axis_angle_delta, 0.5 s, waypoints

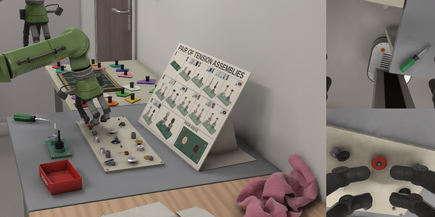R 513 -45 30, 23 7 -97, -31 95 0, 20, tips 18 -18 130, 18 18 130, -18 18 131, -18 -18 131. L 369 198 201, 0 0 -100, 20 -98 0, 126, tips 18 74 147, 18 -74 147, -18 -74 147, -18 74 147. Base. Camera 261 -1535 587, 28 90 -32, 96 -29 2

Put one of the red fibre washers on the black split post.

right position: 0.0 -0.1 -1.0; gripper: 2.0; thumb: 0.0 0.0 0.0; index: 0.0 0.0 0.0; middle: 0.0 0.0 0.0; ring: 0.0 0.0 0.0
left position: 0.0 0.0 0.0
base: 0.0 0.0 0.0
